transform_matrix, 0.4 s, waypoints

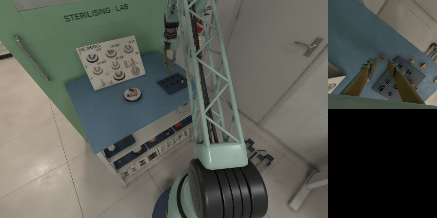R 865 -481 65, 0 0 -100, -88 -47 0, 42. Base. Camera 42 165 761, 52 -37 -77, -58 -81 0
matrix: 0.472 -0.882 0.004 0.865 -0.882 -0.472 -0.001 -0.481 0.002 -0.003 -1.000 0.065; gripper: 0.042
base: 0.000 0.000 0.000

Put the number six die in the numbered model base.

matrix: 0.434 -0.901 0.003 0.865 -0.901 -0.434 0.000 -0.480 0.001 -0.003 -1.000 0.048; gripper: 0.029
